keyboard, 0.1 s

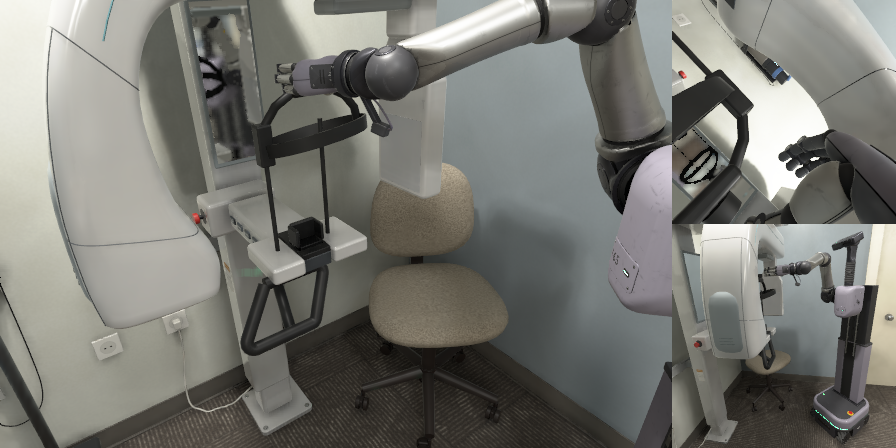R -55 116 765, -17 8 98, -99 0 -17, 60, tips 12 3 105, 18 76 106, 3 75 106, -10 76 102. Camera 1483, -2 46 89, 100 5 0

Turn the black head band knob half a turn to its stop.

> d2 r1 s3 q2 l1
